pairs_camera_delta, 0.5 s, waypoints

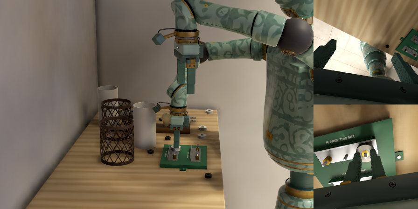R 77 152 1823, -3 96 26, 10 -26 96, 19. L 81 -56 1322, 0 96 28, -16 -27 95, 110. Base. Camera 1593, 0 -96 -28

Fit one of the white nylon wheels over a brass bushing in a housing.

R: position x=-1 y=+16 z=+6 rotation rx=+1.8 ry=+0.7 rz=-2.4 | L: position x=-2 y=+0 z=+0 rotation rx=+0.0 ry=+0.0 rz=-0.1 | base forward=+0 left=+0 turn_left=+0.0
